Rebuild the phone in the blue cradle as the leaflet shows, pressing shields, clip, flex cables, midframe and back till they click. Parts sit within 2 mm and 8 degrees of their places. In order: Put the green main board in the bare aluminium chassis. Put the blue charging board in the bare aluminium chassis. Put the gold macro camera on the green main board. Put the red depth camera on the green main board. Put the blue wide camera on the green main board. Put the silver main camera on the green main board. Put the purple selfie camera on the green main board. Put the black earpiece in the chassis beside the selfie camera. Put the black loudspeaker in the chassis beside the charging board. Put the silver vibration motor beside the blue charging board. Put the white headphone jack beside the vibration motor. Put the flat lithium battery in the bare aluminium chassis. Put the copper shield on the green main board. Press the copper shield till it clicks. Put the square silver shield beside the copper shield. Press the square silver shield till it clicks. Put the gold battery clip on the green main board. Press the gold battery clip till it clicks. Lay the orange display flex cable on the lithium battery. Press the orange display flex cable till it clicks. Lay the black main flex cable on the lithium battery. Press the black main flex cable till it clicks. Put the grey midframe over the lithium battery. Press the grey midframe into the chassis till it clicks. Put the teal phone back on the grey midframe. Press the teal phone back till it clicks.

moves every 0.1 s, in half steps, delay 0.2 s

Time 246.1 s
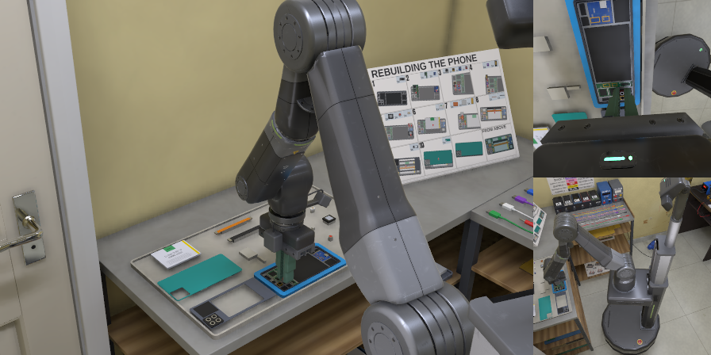C529 R516715529500600500564500424007e524575485

hold
hold
hold
hold
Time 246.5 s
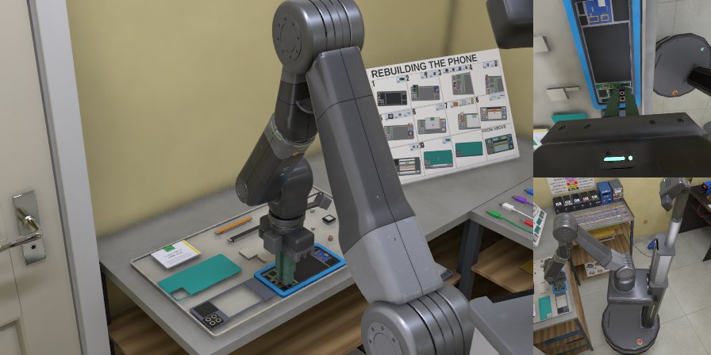C529 R516715529500600500564500423013e524575485

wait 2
R501494498
R502490501
R504484512
R506482528500500500506
R508486557
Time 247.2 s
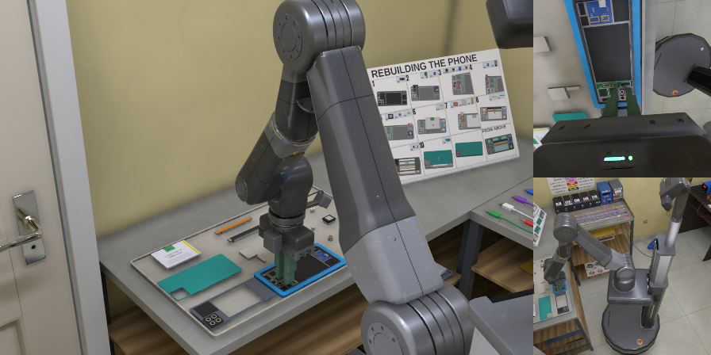C529 R516714529500600500564500423013e525574484

R512490580
R515494594
R518496599
R518498599
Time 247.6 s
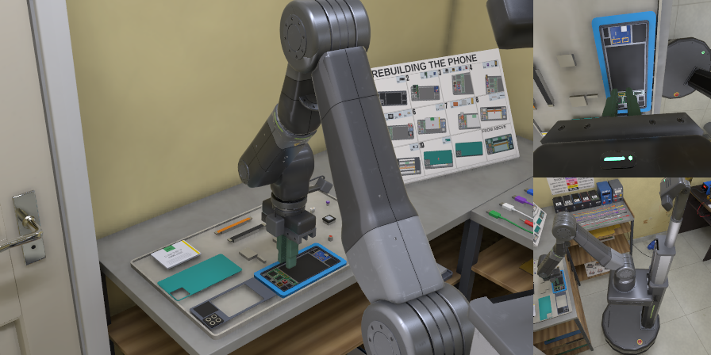C529 R518712541500600500564500423019e526577489

R516498598
R514498598
R516498598
R517500595500498500500
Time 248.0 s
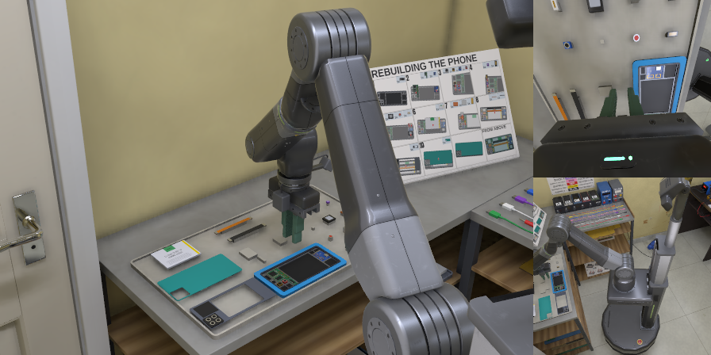C529 R521711563500600500564500423019e529585500

R514502587
R510504564
R505504538
R502502516
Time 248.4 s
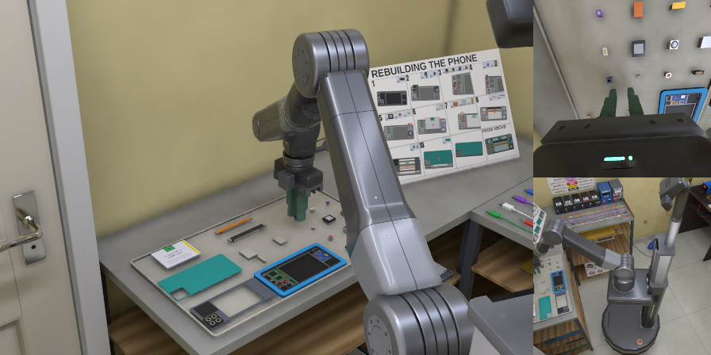C529 R525712586500600499565500424019e531598512

hold
hold
R501498498
hold
hold
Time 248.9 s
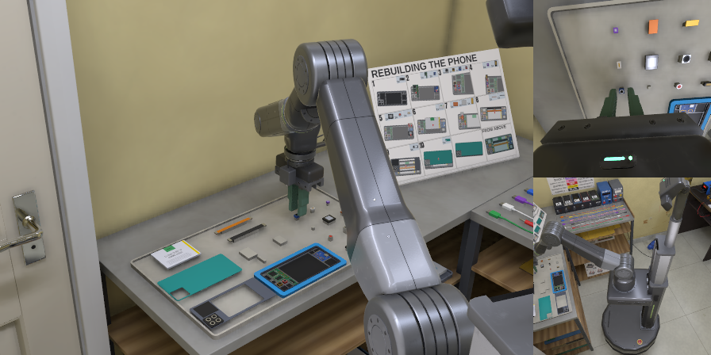C529 R525712589500600500565500424019e531600514

R499504497
R496512499
R498512499
R501506498503502499500
R501502498
R499500497500500500500
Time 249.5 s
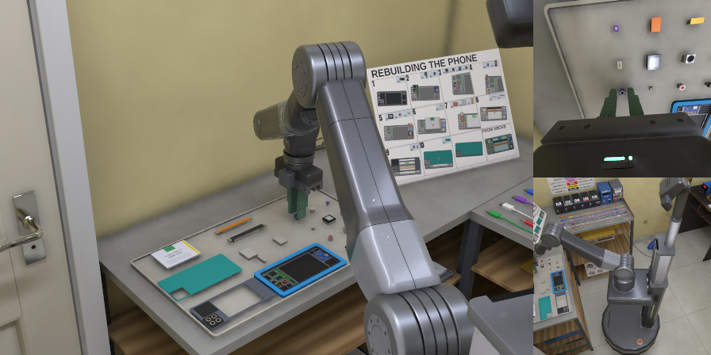C529 R525715589500600500565500424019e531601514

hold
hold
R501498498500500500490
hold
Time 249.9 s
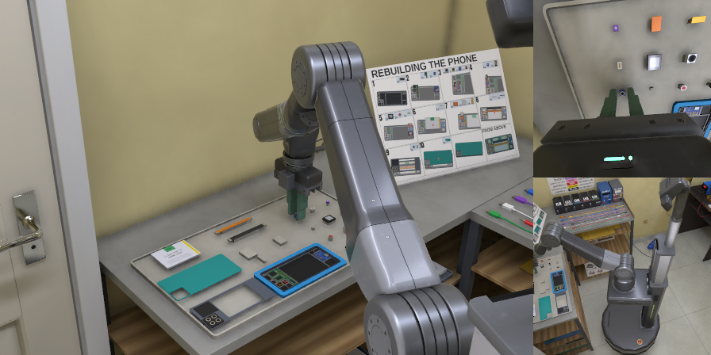C529 R525715589500600500564500423019e531601514

hold
hold
R501498498500500500497
hold
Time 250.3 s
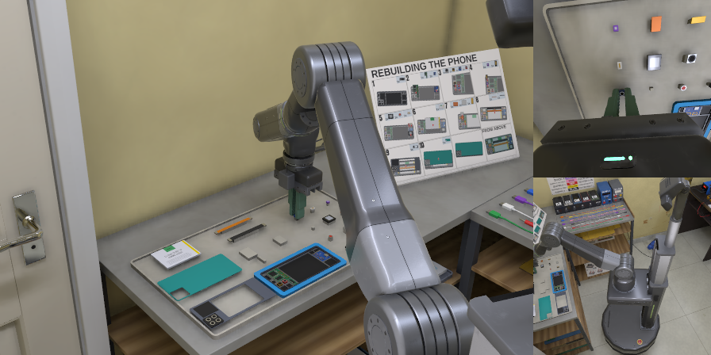C529 R525715589500600500564500423009e531601514

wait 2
R501492498
R500486496
R499482485
R498482467
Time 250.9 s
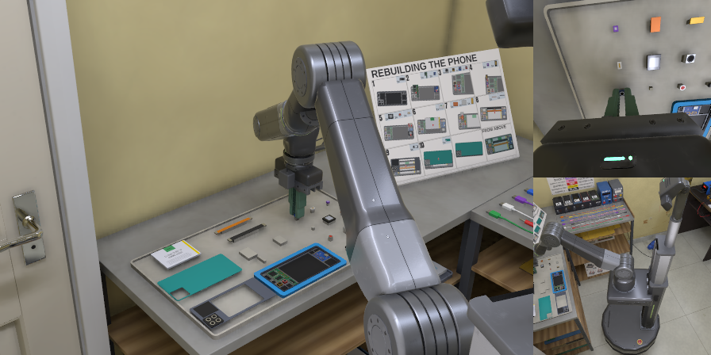C529 R525714589500600500564500423009e531601514

R494484438
R491486413
R489490399
R491496396
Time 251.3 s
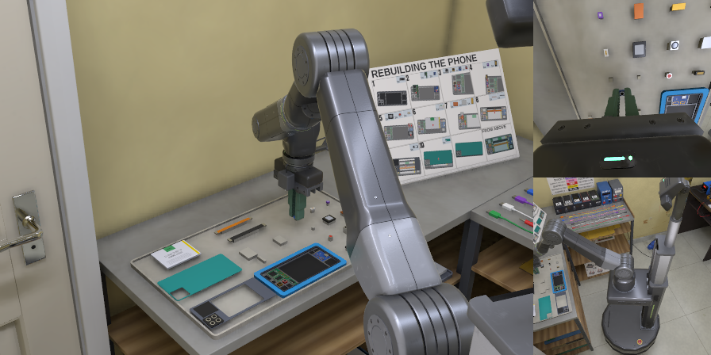C529 R523711577500600500564500423009e530591506

R490498393
R490498393
R491500396
R491502396
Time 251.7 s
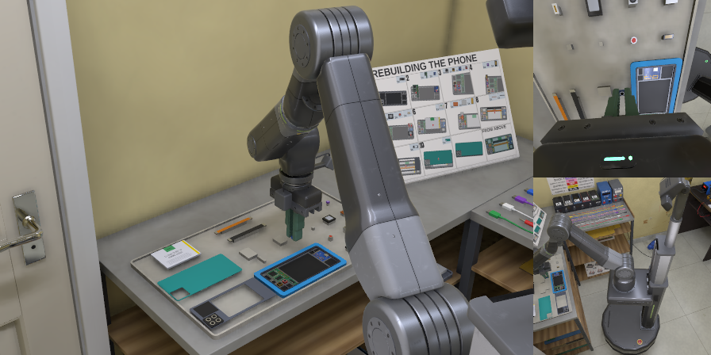C529 R521710554500600501564500423009e529580495

R490504398
R492508405
R495514429
R498516456
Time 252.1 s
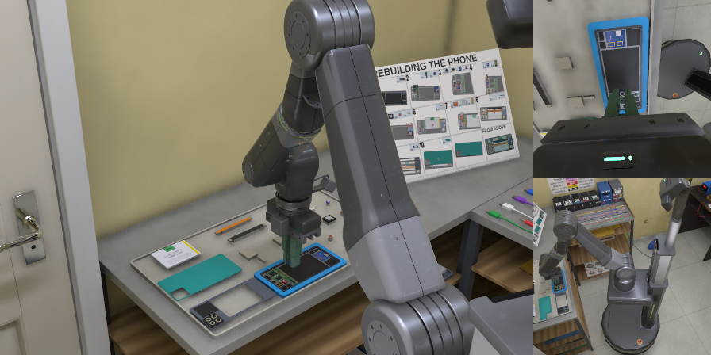C529 R520711535500600501564500423009e527575486

R499510480
R500502494
hold
hold
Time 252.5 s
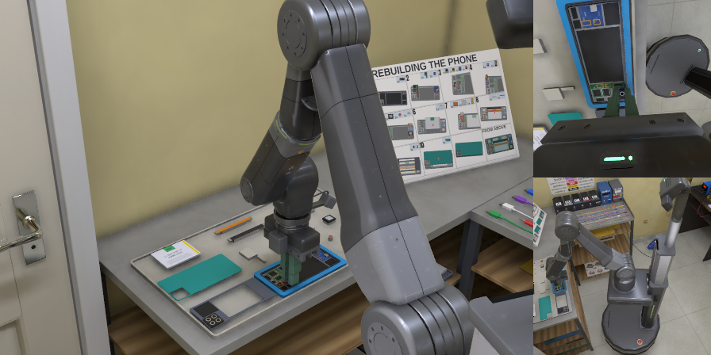C529 R519714526500600500564500423009e525573483

hold
R500504500
R498508499
R499508497
R501504498500500500506
hold
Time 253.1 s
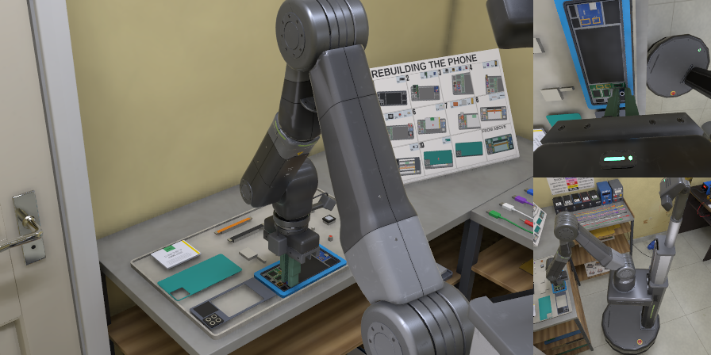C529 R519715527500600500564500423009e525574484

R501500498
hold
hold
hold
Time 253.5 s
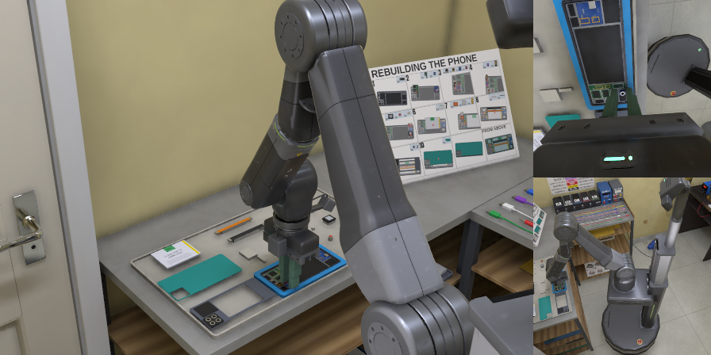C529 R519716526500600500564500423015e524575484

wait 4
R501494498
R502488501
R509484510
R517482522500500500506
R534484545
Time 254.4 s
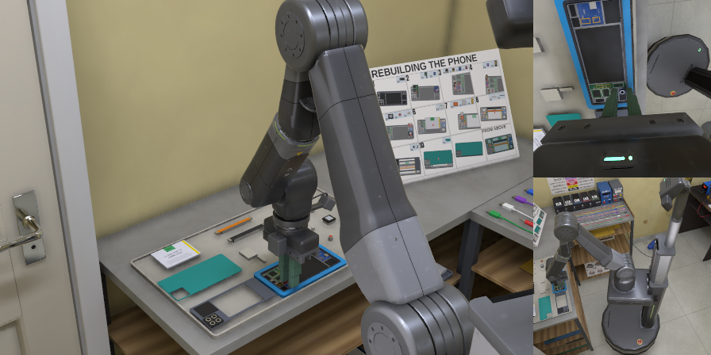C529 R519714527500600500564500423015e525574484

R548488566
R556494577
R557496580
R556498582
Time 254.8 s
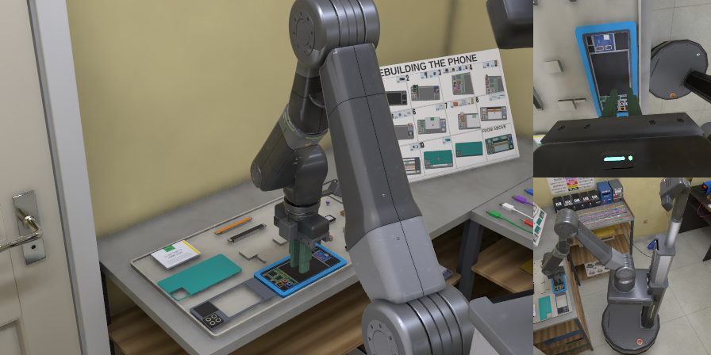C529 R527711538500600500564500423021e532575490

R556498582
R559500581
R557500580
R556500577
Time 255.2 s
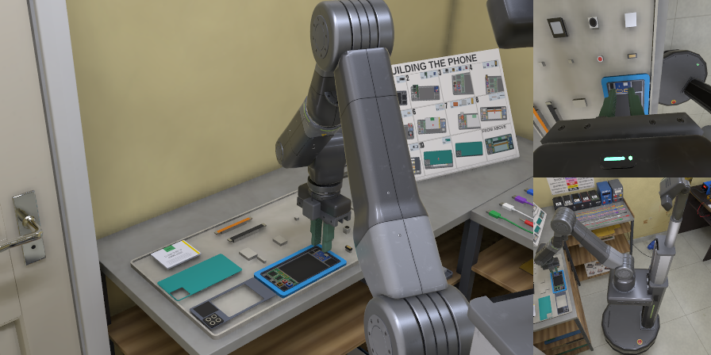C529 R537711555500600500564500423021e537580497

R552502571
R537504553
R522504532
R508500512
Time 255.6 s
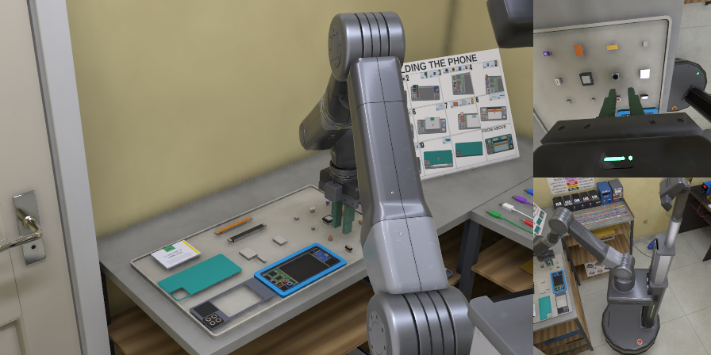C529 R551712573500600499564499423021e545589508

R502498501
hold
hold
hold
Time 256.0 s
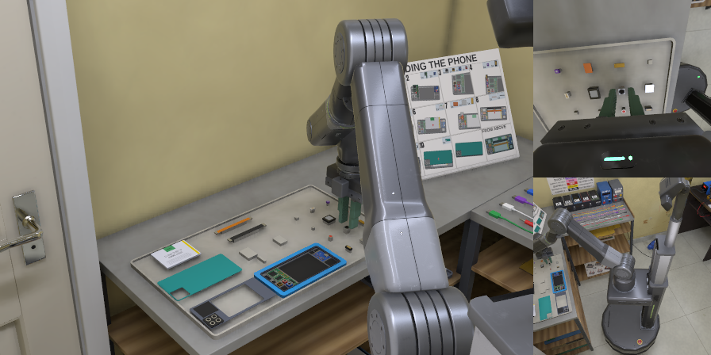C529 R553712576500600500564500423021e546590509

hold
hold
R499498497
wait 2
R496506499
R496512499
R497512497
R499508497
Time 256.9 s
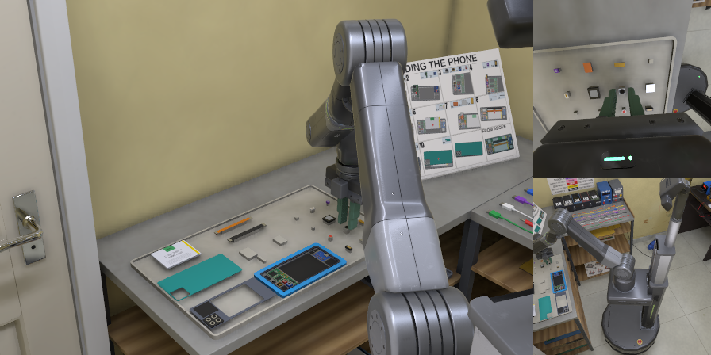C529 R552714576500600500564500423021e545591510

hold
hold
R501498498502500501490
hold
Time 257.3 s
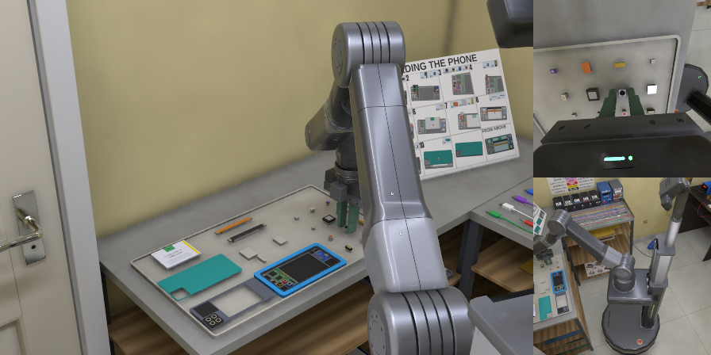C529 R552715576500600500564500423021e545591510

hold
hold
hold
hold
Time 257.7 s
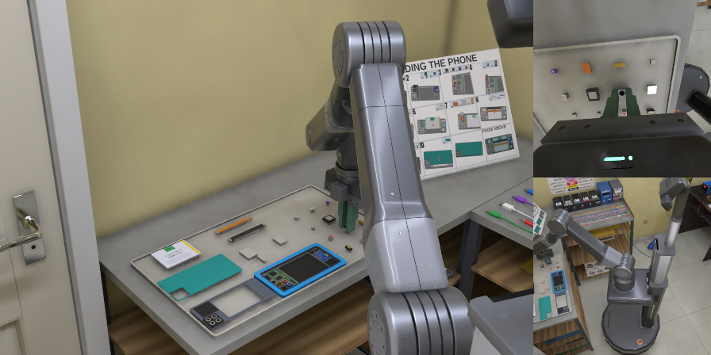C529 R552715576500600501564500423012e545591510

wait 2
R499492497
R497486497
R492482486
R482482474
R466482450
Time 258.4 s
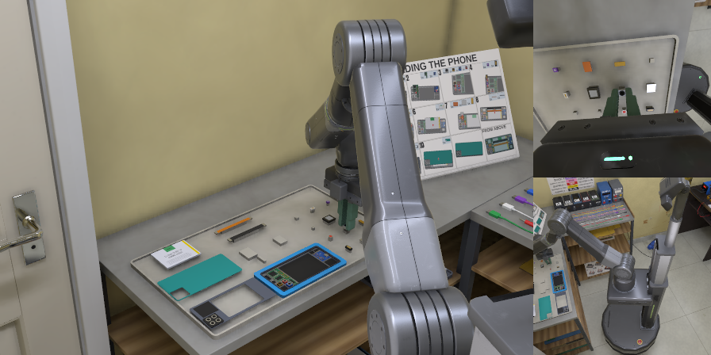C529 R551713575500600500564500423012e545589508

R451486427
R443490416
R440496412
R440498412497500501500
